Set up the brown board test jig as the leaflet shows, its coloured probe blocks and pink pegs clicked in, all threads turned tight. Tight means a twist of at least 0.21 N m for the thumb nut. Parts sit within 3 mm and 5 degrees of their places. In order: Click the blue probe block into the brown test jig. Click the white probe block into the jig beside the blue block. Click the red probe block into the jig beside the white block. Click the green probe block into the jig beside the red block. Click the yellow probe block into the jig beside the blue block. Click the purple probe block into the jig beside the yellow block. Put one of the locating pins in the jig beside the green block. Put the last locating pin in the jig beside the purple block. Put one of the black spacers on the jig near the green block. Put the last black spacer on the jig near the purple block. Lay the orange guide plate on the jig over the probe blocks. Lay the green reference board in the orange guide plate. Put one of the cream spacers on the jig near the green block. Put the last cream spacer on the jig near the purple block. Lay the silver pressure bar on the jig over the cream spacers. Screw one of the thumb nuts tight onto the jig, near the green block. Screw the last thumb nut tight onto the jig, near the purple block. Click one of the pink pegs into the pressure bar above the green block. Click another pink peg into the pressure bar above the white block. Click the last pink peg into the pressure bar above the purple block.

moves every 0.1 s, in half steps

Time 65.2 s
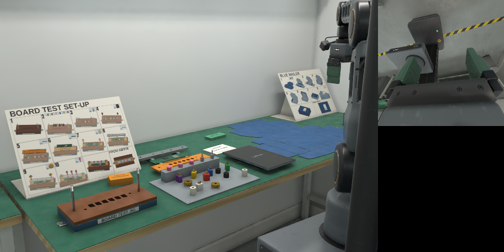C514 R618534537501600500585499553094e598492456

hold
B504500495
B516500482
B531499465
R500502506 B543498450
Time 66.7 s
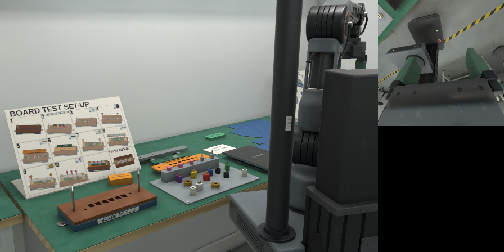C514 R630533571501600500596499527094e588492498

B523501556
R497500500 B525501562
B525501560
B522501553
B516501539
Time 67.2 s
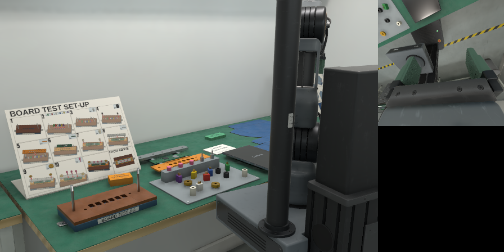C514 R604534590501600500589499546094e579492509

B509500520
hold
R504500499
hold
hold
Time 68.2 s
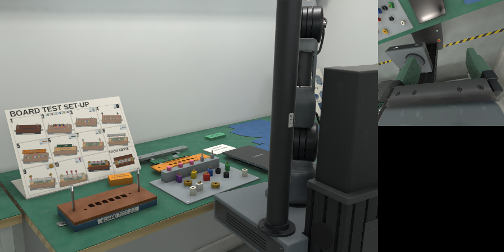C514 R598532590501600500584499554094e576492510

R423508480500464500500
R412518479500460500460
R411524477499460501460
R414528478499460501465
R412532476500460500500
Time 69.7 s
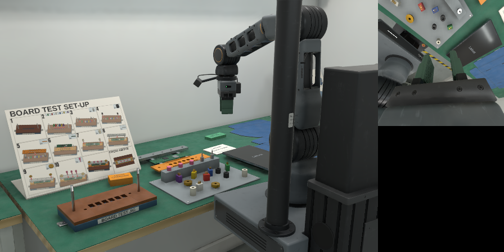C514 R531567573501600500494500600036e574492504

R444586485500474503500
R453592489500478500500
R464596492500484500500
R472602493500488503500
R482600495500492503500
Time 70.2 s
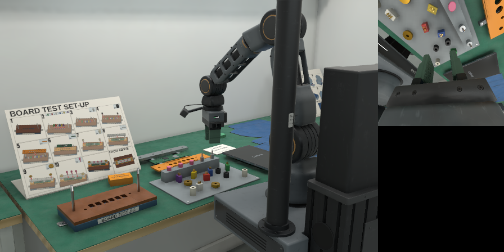C514 R520593570500600500477500597036e564494516

R489596496500494500500
R494576500
R497556500
R500544500
R500536500
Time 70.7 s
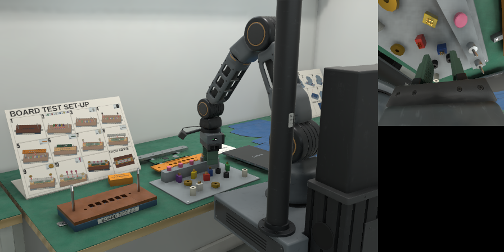C514 R518611570500600500475500597036e555498526

R500522500
hold
hold
hold
R500512503501500501500
R498526504
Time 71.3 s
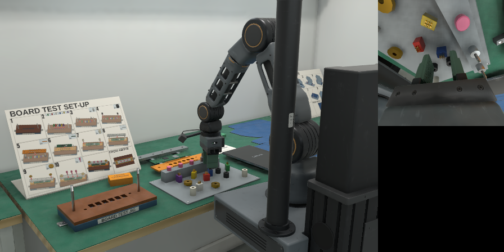C514 R518613570500600500475500597036e553499529

R500528503
R500522500
R501516499
R500510500
hold
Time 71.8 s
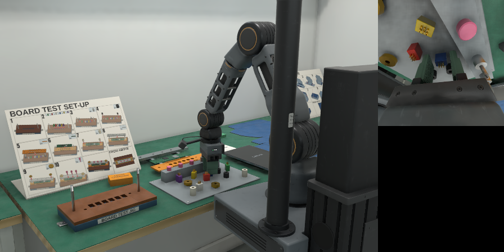C514 R518619571500600500475500597036e551501532

hold
R500500500500500500474
hold
R500502500
hold
hold
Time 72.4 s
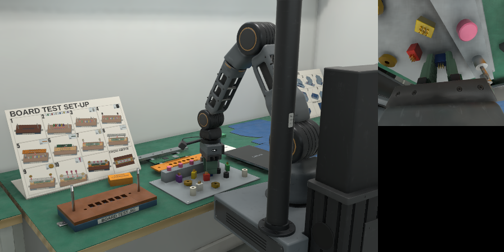C514 R518619571500600500475500597022e550501532

hold
hold
hold
R500488500
R497474500
R486454496
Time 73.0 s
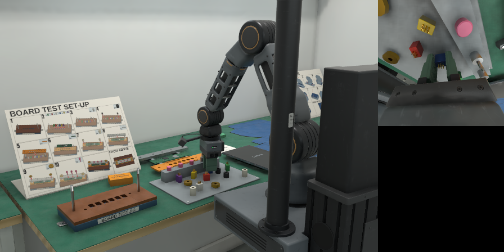C514 R518615571500600500475500597021e552500531

R468438494500498500500
R443440487500494500500
R422452478500492500500
R410466468500492500500
R409476460499490501500
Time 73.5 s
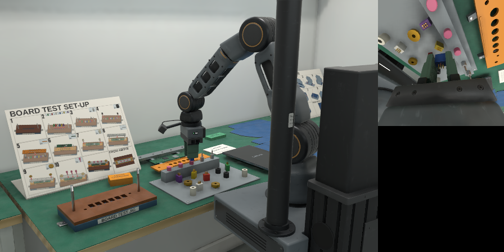C514 R499602564500600501469499595021e551498523

R409484458499488501500
R411488453499488501500
R412492449499490501500
R415496447500490500500
R414500442500488500500
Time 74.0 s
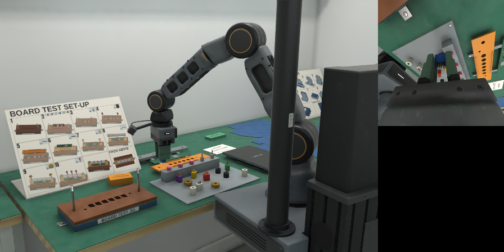C514 R475599551500600501459499591021e540502521

R416500438499488501500
R420502437499488501500
R423504434500486503500
R428508430501486501500
R431510425500488500500
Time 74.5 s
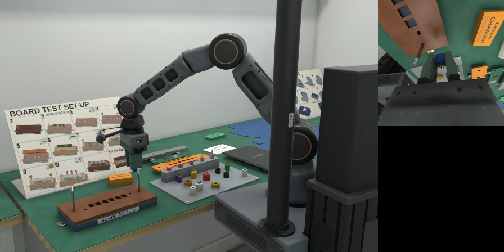C514 R454600532500600501448499586021e527509516

R437514422499486501500
R444518421499486501500
R457526421499488501500
R468534424500488500500
R485538444500492500500
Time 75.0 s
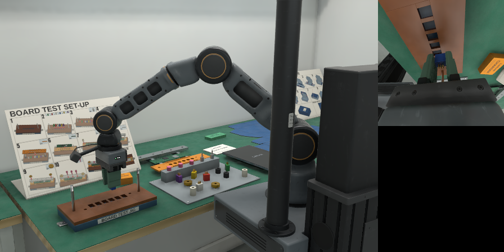C514 R441607511500600501439499579021e516518507

R498536470
R504524489499498501500
R503512497
hold
R500502500
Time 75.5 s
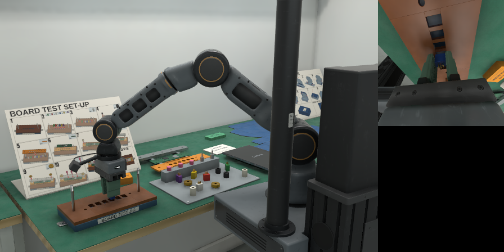C514 R441612508499600500438499578021e515519506

hold
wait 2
R500500503
R500502503
R500506503500502500500
R500508500
